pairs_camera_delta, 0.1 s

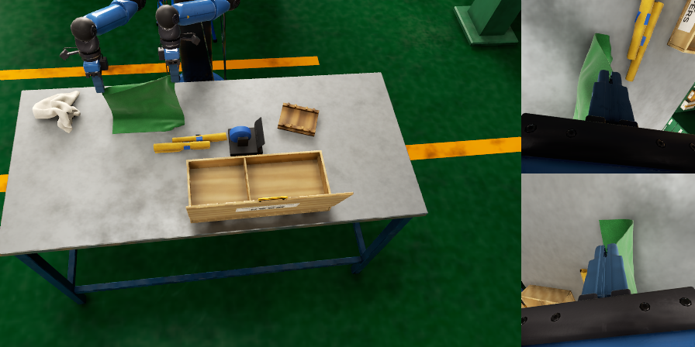R -571 -303 1573, -2 71 70, -19 -69 70, 2. L -308 -345 1596, -1 76 65, 19 64 -74, 2. Base. Camera 2312, 8 -48 -88

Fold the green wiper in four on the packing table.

R: position x=-5 y=-10 z=+25 rotation rx=+2.5 ry=-0.2 rz=+0.4 grip=-2 | L: position x=-5 y=-9 z=+25 rotation rx=+2.5 ry=-0.3 rz=+0.3 grip=-2 | base forward=+0 left=+0 turn_left=+0.0
